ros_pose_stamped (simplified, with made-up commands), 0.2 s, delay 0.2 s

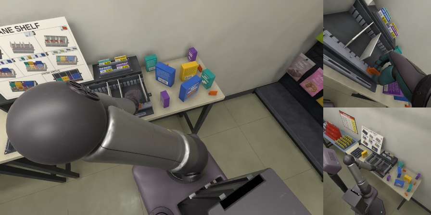R 422 44 39, 4 -26 -97, 98 -17 8, 18, tips 15 30 125, 23 64 126, 6 63 125, -10 41 61, -22 40 55. Base. Camera 1 123 694, 45 -24 -86, -47 -88 0
pose: {position: {x: 0.4225, y: 0.0437, z: 0.0394}, orientation: {x: 0.760, y: 0.636, z: -0.069, w: 0.111}}
gripper: {position: 0.0180}
thumb: {thumb_x: 0.0146, thumb_y: 0.0303, thumb_z: 0.1246}
index: {index_x: 0.0234, index_y: 0.0635, index_z: 0.1256}
middle: {middle_x: 0.0062, middle_y: 0.0630, middle_z: 0.1251}
ring: {ring_x: -0.0099, ring_y: 0.0407, ring_z: 0.0614}
little: {little_x: -0.0215, little_y: 0.0401, little_z: 0.0553}
base: {forward: 0.0000, left: 0.0000, turn_left: 0.000}

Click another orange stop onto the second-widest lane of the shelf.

pose: {position: {x: 0.4361, y: 0.0320, z: 0.0809}, orientation: {x: 0.757, y: 0.641, z: -0.067, w: 0.107}}
gripper: {position: 0.0169}
thumb: {thumb_x: 0.0147, thumb_y: 0.0304, thumb_z: 0.1246}
index: {index_x: 0.0235, index_y: 0.0625, index_z: 0.1256}
middle: {middle_x: 0.0062, middle_y: 0.0636, middle_z: 0.1251}
ring: {ring_x: -0.0099, ring_y: 0.0404, ring_z: 0.0647}
little: {little_x: -0.0217, little_y: 0.0402, little_z: 0.0576}
base: {forward: -0.0001, left: 0.0002, turn_left: 0.000}
